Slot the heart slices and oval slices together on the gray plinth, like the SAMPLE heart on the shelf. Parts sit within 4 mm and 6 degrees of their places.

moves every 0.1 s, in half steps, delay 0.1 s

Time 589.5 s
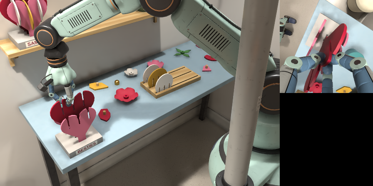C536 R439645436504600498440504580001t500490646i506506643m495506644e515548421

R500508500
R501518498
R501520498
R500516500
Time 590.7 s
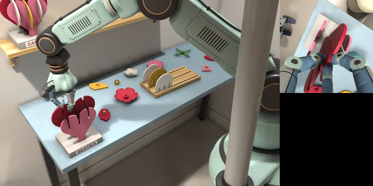C536 R439650435503600498439504579001t500490646i506506643m495506644e514551421

R500504500t500522486i478485482m522484481
R500506500t500525483i475484478m525483477
R500514500i475483478
R500520500m526482476
R502524501
R502526501i475483477
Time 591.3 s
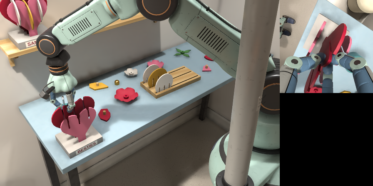C536 R439652435503600498439504579000t500491645i505506643m496506643e513551421

R502526501
R503524499
R503522499
R502520501
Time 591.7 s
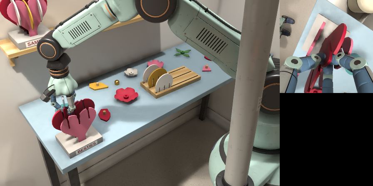C536 R439655435503600498439504579000t500491645i505506643m496506643e512552421

hold
hold
hold
R502506501t500513493i486490490m514490490
R502502501t500500501i499500500m501500500
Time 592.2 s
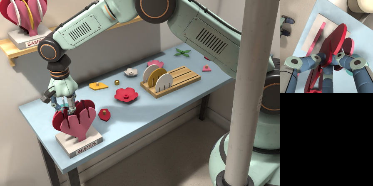C536 R439656435503600498439504579000t500491645i505506643m496506643e512553421

R500496500t500498500i502501500m498501500
R500490500t500496500i503502500m497502500
R500472500t500490499i508504500m491504500
R505454503t500488500i509503502m490504502
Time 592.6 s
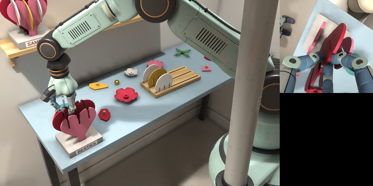C536 R439654435504600498439504579008t500487646i508508644m493508644e513552421

R520444521t500492501i509503503m490503502
R537442542
R557456562i504501501m496500501
R568474575500502500500
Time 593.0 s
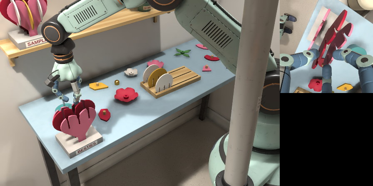C536 R444642441503600498439504579027t500477646i518511646m482511646e518545423

R570488579
R570492579500502500500
R570496579
R572498580502502501500
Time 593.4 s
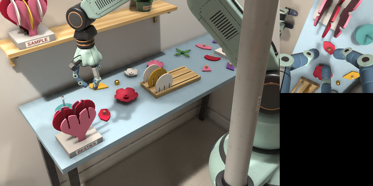C536 R460640459503600497440504580029t500477647i520512646m481511646e528538429

R571500577
R573500578
R570500579501502498500
R571500581
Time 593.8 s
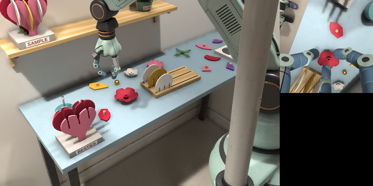C536 R475639476502600498440503580029t500477647i520512646m481511646e537534436

R570502579502502501500
R571502577
R571502577503502499500
R572504580503502499500
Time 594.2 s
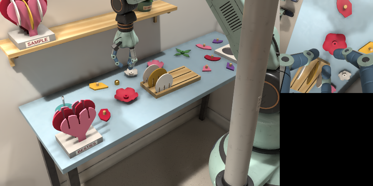C536 R491640493501600499442502581029t500477647i520512646m481511646e544532442

R571508581
R570514579500502500500
R568520575
R568528575502502501500
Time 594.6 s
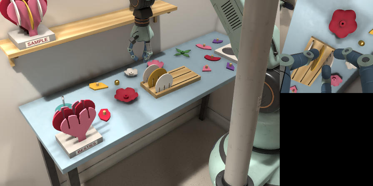C536 R506642511500600499443501582029t500477647i520512646m481511646e549534450

R565538572
R559550566
R545560552
R530562535
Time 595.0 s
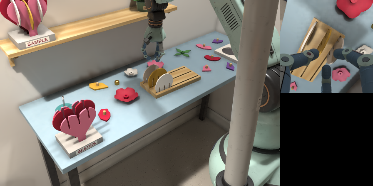C536 R520651526500600499443501582029t500477647i520512646m481511646e553541460

R517552518
R507538507
R502520501
hold
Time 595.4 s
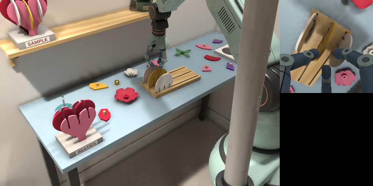C536 R523662529500600499443501582029t500477647i520512646m481511646e553547466

hold
hold
hold
R505516496
R508530491
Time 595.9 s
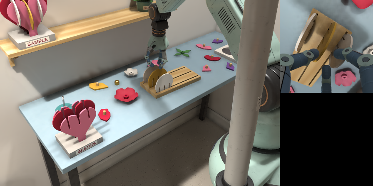C536 R523661529500600500443500582029t500477647i520512646m481511646e553548466

R507534493
R502528497
R501518498500502500500
hold
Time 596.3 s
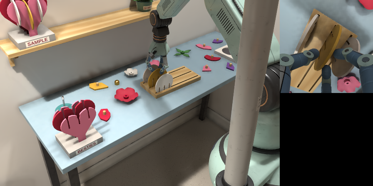C536 R524668528500600500443500582029t500477647i520512646m481511646e553550468

hold
hold
Rt500505500i496498500m504498500
hold
Rt500505500i496498500m504498500
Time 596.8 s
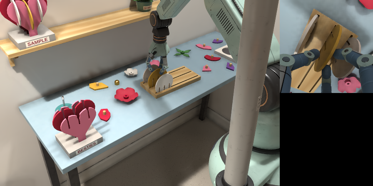C536 R524669528500600500444500583025t500480647i518511646m482510647e553550468

Rt500505500i496497500m504498500
Rt500505500i496497500m504498500
Rt500505500i496497500m504497500
Rt500505500i496498500m504497500
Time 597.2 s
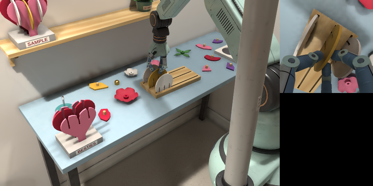C536 R524669528500600500444500583014t500486647i513508647m487508647e553550468

Rt500505500i496498500m504497500
Rt500500499i495497500m505497500
Rt500499499i500500499m505497499
Ri501500499m506496499
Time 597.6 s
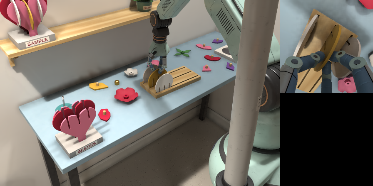C536 R524668528500600500444500583007t500487647i509506647m491506648e553550468

Rt500504499i496497498m504497498
Rt500510496i489493495m509494494
Rt500514493i484490491m514491489
R500496500t500514493i485491491m515490489
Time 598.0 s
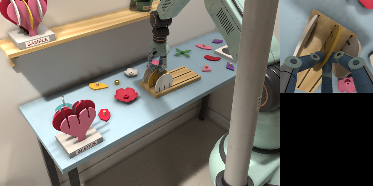C536 R524669528500600500444500583002t500488647i507505646m495505646e553550468

R500488500i486491490
R500474500m514491490
R500456500
R500438500
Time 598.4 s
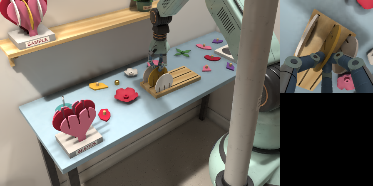C536 R524665528500600500444500583001t500488646i506504645m495504646e553548467

R500422500
R500434500
R500468500
hold
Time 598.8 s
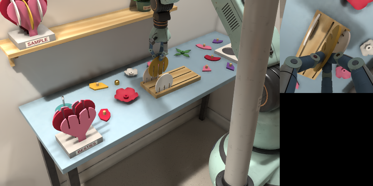C536 R524651528500600500444500583001t500488646i506504645m495504646e556541462

hold
hold
R498476499
R496450495500498500500
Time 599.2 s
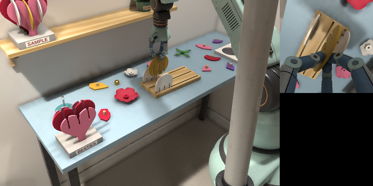C536 R524650528500600500444500583001t500488646i506504645m495504646e556541462

R487426484500494500500
R474414470500486500500
R462418460500476500500
R456434451498468499500
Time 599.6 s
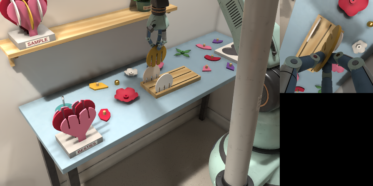C536 R520634524500600500438500578001t500488646i506504645m495504646e557535455

R452450446499464497500
R449462444499462497500
R446470440498462499500
R446478440498462499500
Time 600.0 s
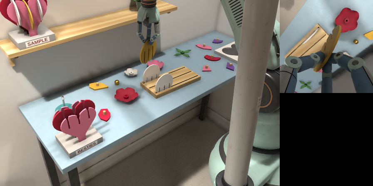C536 R509623511501600500419501558001t500488646i506504645m495504646e555529446

R445482439498462499500
R443486438498462499500
R441490437498462499500
R443494438498462499500
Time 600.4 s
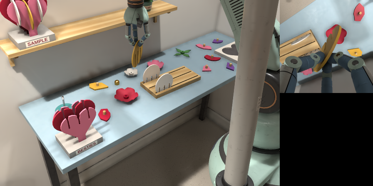C536 R497620498502600500406502533001t500488646i506504645m495504646e552526439

R443498438497462501500
R443498438497462501500
R443500435498462499500
R443500435498462499500
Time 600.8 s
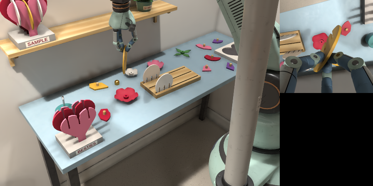C536 R485619484503600500400503505001t500488646i506504645m495504646e548526435

R441500437498462499500
R443500438498464499500
R441502437500462500500
R441502437500462500500
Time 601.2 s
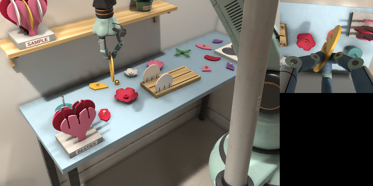C536 R474619472504600501402504480001t500488646i506504645m495504646e542527430

R444502436498462499500
R443502435498462499500
R436504430497464501500
R430504424497468501500
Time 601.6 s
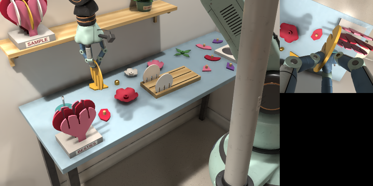C536 R460620456505600502414505450001t500488646i506504645m495504646e535530426

R432508425500480500500
R437512429500490500500
R450514445
R465514462
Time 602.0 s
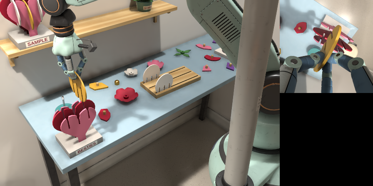C536 R446622440505600502421505439001t500488646i506504645m495504646e526536420

R483510482
R496506495
hold
hold
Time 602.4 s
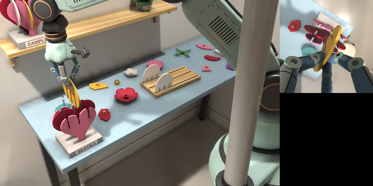C536 R442624436505600502421505439001t500488646i506504645m495504646e522539419

hold
R497504505
R493508510
R496510507
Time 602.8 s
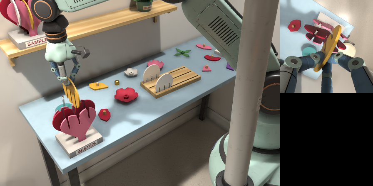C536 R442624437505600502421505439001t500488646i506504645m495504646e522540419

R499514502
R500522500
R500532500
R500538500
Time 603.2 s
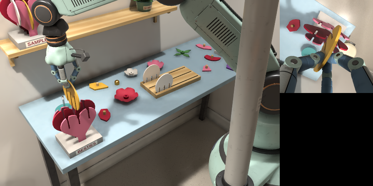C536 R442628438505600502421505439001t500488646i506504645m495504646e521541419

R500538500
R502536501
R502532501
R500528500
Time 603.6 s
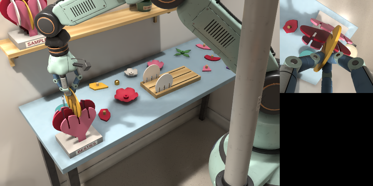C536 R442636438505600502421505439001t500488646i506504645m495504646e519543420

R500522500
R500512500
R501508498
hold
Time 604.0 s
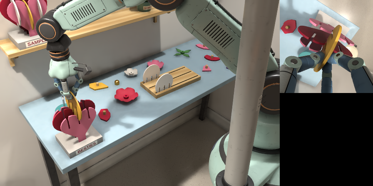C536 R442639438504600502421504439001t500488646i506504645m495504646e518544420

hold
R500502500t500510495i490493494m511493493
R500500500t500504499i496498498m504498498
R500498500t500499500i501500500m499500500
R500496500t500497500i503501500m497501500
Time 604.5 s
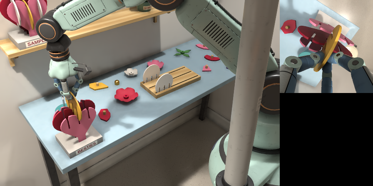C536 R442639438504600502421505439003t500488647i506505646m494505646e518545420

R500484500499498502500t500495499i504502499m496502499
R503472499499498504500t500495499i505503500m493503500
R506472502498498506500t500497500i505503501
R506478502498498506500t500500501i504502501m495502501
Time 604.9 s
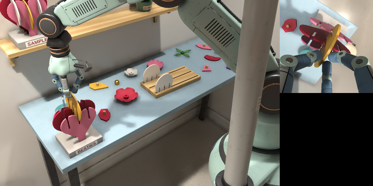C536 R442635438502600501422503438013t500482646i511507645m489507646e520543420

R502488501498500503500t500501500i503501501
hold
hold
hold
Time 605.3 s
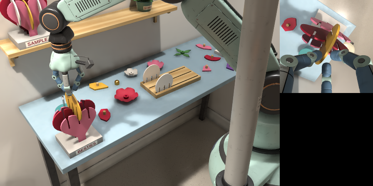C536 R442633438500600500422500438018t500483646i514509646m486509647e522540420

Rt500505500i496498500m504497500
hold
Rt500505500i496498500m504497500
Rt500505500i496497500m505497500
Rt500504500i496497500m505497500
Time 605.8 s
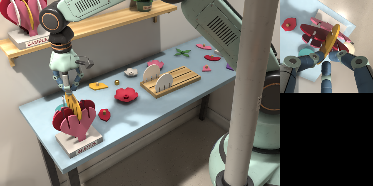C536 R442633438500600500422500438010t500487646i511507646m489506647e522540420

Rt500505500i496497500m505497500
Rt500505500i496497500m505497500
Rt500503500i497498500m502499499
R500502500t500504498i494497497m507496496
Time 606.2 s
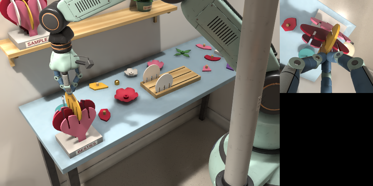C536 R442633438500600500422500438000t500492647i508504647m493504648e522540420

R500512500t500505497i493496496m508495496
R501520498
R501526498i494497497
R501528498
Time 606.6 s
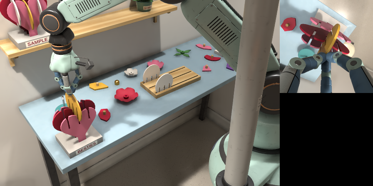C536 R442634438500600500422500438000t500492647i507503647m494503647e522540420

R501528498
R501526498m507497496
R500524500m506498497
R499524502t500505497i494498497
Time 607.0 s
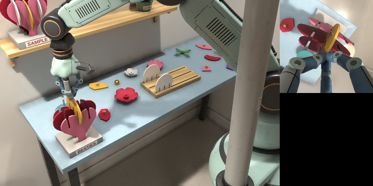C536 R443638437500600500422500438000t500492647i507503647m495502647e521542421

Rt500509495i489496494m512494493
R499520504t500520488i477489484m524487481
Rt500529481i467483472m534480468
Rt500529480i466483470m533480467
Ri467483471
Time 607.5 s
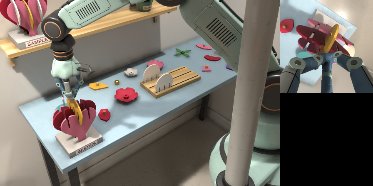C536 R443639437500600500422500438000t500494646i506502645m496503646e520542421

R498524503
R498528503
hold
hold
hold
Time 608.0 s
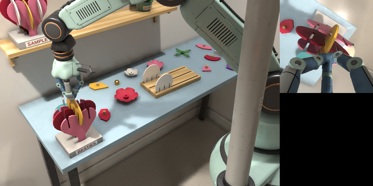C536 R443639437500600500422500438000t500494646i506502645m496503646e520542421

R496512507
R496500507
R496492507
R499488502
R501490498t500527481
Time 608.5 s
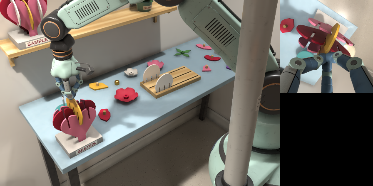C536 R442639438501600500422500438000t500494646i506502645m496504647e520542421

hold
hold
hold
Rt500524483i470484475m529482472
R500498500t500510492i485493488m514490486
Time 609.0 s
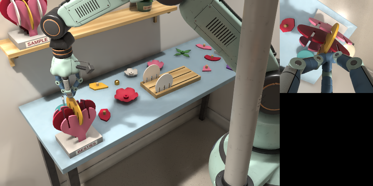C536 R442637438500600500422500438000t500494646i506502645m496503647e521541421

Rt500493499i504504499m494502498
R500500500t500486500i511508501m487506500
R501514498t500488501
R501528498
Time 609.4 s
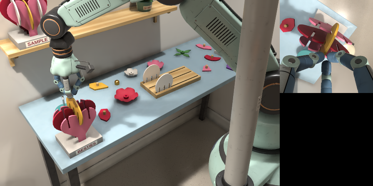C536 R442637438500600500422500438012t500484645i512506645m489506645e521541421

R503536499t500498501
R503532499
R501520498t500501500m500500501
Rt500501500
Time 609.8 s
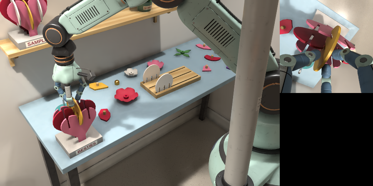C536 R443644437500600500422500438023t500480647i517510646m483509646e519543421

Ri499500500m501500500
hold
Rt500505500i496498500m506497499
Rm505497500
Rt500505500i496497500
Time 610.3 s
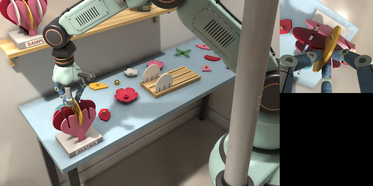C536 R443644437500600500422500438017t500484647i515509646m486508647e519543421

Rt500505500i496497500m504497500
Rt500505500i496497500m505497500
Rt500500499i496498500m505497500
Rt500499499i495497500m500500499
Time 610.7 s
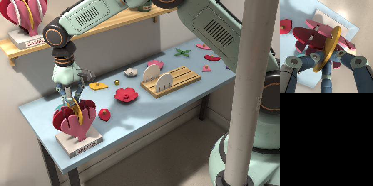C536 R443644437500600500422500438009t500488647i511506647m490506647e519543421

Ri495497500m499500499
Ri495497499
Rt500504498i495496496m506496497
Rt500512494i486491489m516490490
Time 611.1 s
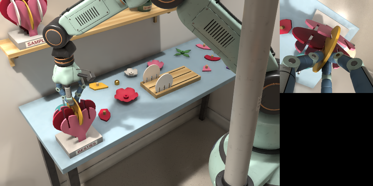C536 R443644437500600500422500438006t500486647i506505647m491506646e519543421

Rt500519489i478486482m524486483
Rt500520488i477486481m524486481
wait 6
R500492500
R500488500
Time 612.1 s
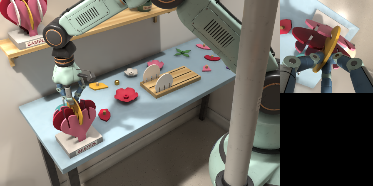C536 R443645437500600500422500438000t500488645i505503645m494503645e519544421

R500484500
R499484502
R499484502
R499488502
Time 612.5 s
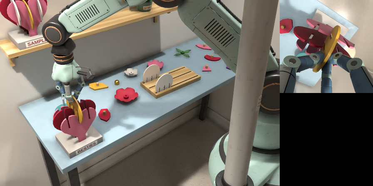C536 R443642437500600500422500438000t500488645i505503645m495503645e520543421

R500492500
R502492501
hold
hold
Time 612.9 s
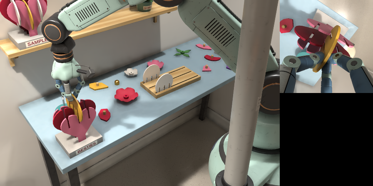C536 R443641438500600500422500438000t500488645i505503645m495503645e520542421

hold
R501502498
R501508498
R501514498
R500518500
